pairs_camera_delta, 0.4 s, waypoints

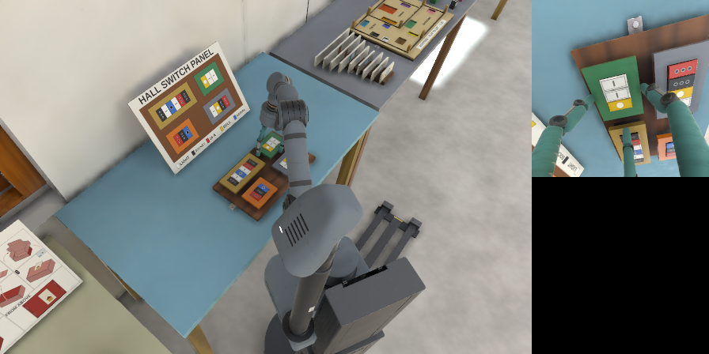R 5 -121 1570, -15 69 71, 98 21 0, 97. Base. Camera 2219, 1 -57 -82

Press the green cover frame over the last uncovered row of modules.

position x=-1 y=+10 z=+12 rotation rx=-0.9 ry=-0.8 rz=+0.5 grip=-11
